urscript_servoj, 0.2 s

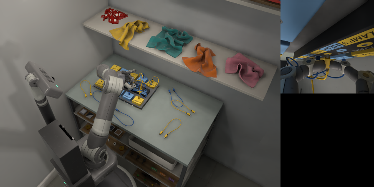R joints -13 36 44 100 -112 93 10, 632 277 59, 68 -43 -59, 57 82 6, 6, tips 0 -16 155, 30 126 156, 0 14 160, -30 112 168. Torso joints 532. Base. Camera -233 -691 1381, 46 48 -74, 73 -69 0
servoj([-0.2190, 0.6306, 0.7750, 1.7515, -1.9543, 1.6307, 0.1770])
rq_move(244)
set_thumb([0.000, -0.016, 0.155])
set_index([0.030, 0.126, 0.156])
set_middle([0.000, 0.014, 0.160])
set_ring([-0.030, 0.112, 0.168])
set_torso([0.532])
set_base([0.000, 0.000, 0.0000])

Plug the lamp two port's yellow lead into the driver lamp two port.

servoj([-0.1865, 0.6237, 0.8127, 1.7442, -1.8949, 1.6019, 0.1478])
rq_move(255)
set_thumb([0.000, -0.008, 0.152])
set_index([0.030, 0.125, 0.157])
set_middle([0.000, 0.000, 0.152])
set_ring([-0.030, 0.115, 0.165])
set_base([0.000, 0.000, 0.0001])
